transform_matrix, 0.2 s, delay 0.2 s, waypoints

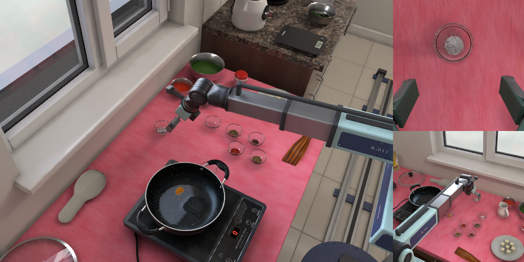R 887 34 87, 44 -2 -90, -5 -100 0, 96. Camera 415 871 1095, 28 -61 -74, -88 -47 6
matrix: 0.898 -0.051 0.437 0.887 -0.045 -0.999 -0.023 0.034 0.437 0.001 -0.899 0.087; gripper: 0.096

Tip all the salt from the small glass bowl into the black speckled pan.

matrix: 0.898 -0.051 0.437 0.936 -0.045 -0.999 -0.023 0.038 0.438 0.001 -0.899 0.044
